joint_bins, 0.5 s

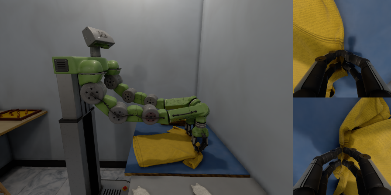R joints -9 44 27 27 138 121 -33, 673 -109 29, 0 0 -100, -100 0 0, 0, tips 19 -7 147, 18 8 148, -18 5 147, -18 -8 148. L joints -10 51 14 33 138 121 -12, 679 89 22, 0 0 -100, 94 33 0, 0, tips 19 2 145, 18 -6 148, -18 -7 148, -18 7 148. Torso joints 606. Base. Camera 380 -940 563, -3 97 -24, 100 3 -1

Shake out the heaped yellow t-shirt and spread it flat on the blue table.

128 135 117 131 135 114 140 0 128 128 128 128 128 128 128 128 128 128 128 128 128 129 126 129 130 124 133 1 128 128 128 128 128 128 128 128 128 128 128 128 128 128 128 128
